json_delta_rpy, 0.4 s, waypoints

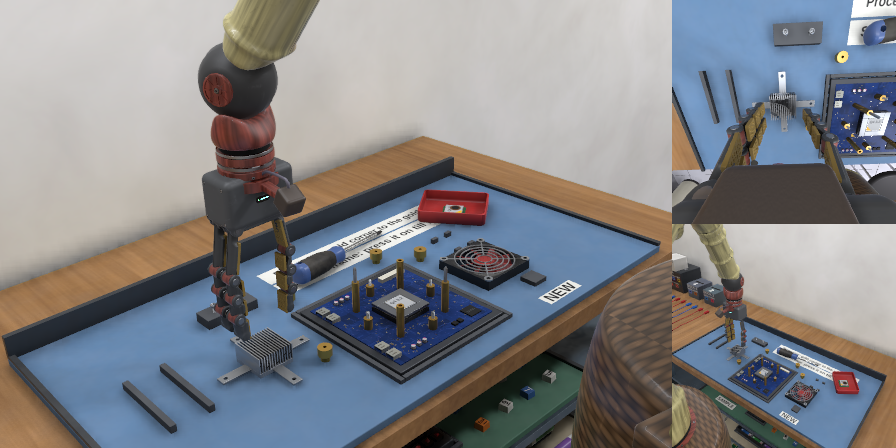R 477 325 90, 0 0 -100, 22 -98 0, 61. Camera -304 622 596, 80 -41 -43, -48 -88 -4

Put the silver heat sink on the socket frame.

{"arm": {"position": {"x": -0.6, "y": 1.2, "z": -43.1}, "rotation": {"roll": 0.4, "pitch": -0.1, "yaw": 0.0}}}
